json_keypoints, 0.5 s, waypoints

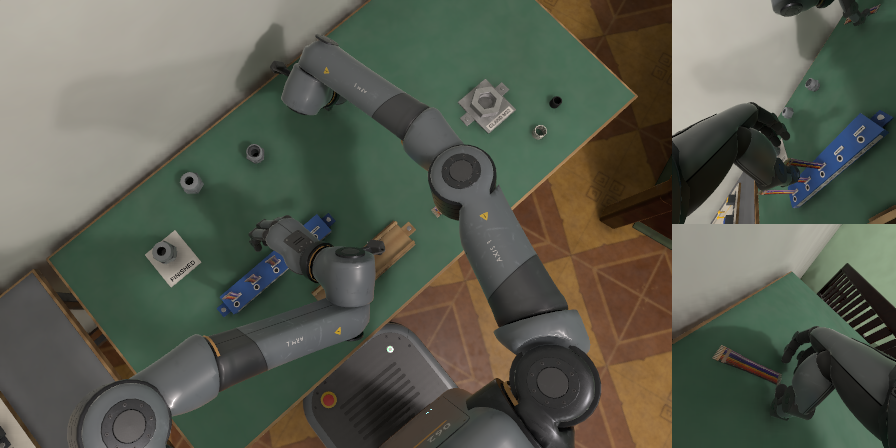R 689 -361 12, 0 0 -100, 6 -100 0, 19, tips 17 22 108, 26 71 109, 6 44 75, -13 40 67. L 476 -51 135, 9 37 -92, -100 -1 -10, 43, tips 17 -17 123, 26 -76 125, 6 -77 125, -15 -77 121. Camera 317 -59 1057, 14 -11 -98, -62 -78 -1
{"right": {"points": [688.9, -360.5, 131.9, 687.5, -341.4, 11.9, 689.9, -380.5, 12.0], "thumb": [17.1, 21.8, 107.6], "index": [26.2, 71.3, 109.2], "middle": [5.6, 43.6, 74.6], "ring": [-13.1, 40.1, 66.5]}, "left": {"points": [466.0, -95.6, 245.8, 445.1, -51.3, 131.8, 507.4, -50.5, 137.9], "thumb": [16.8, -17.4, 123.4], "index": [26.2, -76.3, 124.7], "middle": [5.6, -76.5, 124.7], "ring": [-15.2, -76.5, 121.1]}}

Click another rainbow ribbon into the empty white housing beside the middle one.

{"right": {"points": [690.1, -360.6, 118.3, 688.9, -341.6, -1.8, 691.3, -380.8, -1.6], "thumb": [17.2, 22.0, 107.6], "index": [25.9, 71.4, 109.2], "middle": [5.6, 43.6, 74.7], "ring": [-13.4, 39.9, 65.7]}, "left": {"points": [466.0, -95.2, 245.2, 445.3, -50.9, 131.3, 507.3, -50.0, 137.4], "thumb": [16.6, -17.1, 123.4], "index": [26.0, -75.5, 124.7], "middle": [5.6, -76.2, 124.6], "ring": [-15.3, -76.2, 121.1]}}
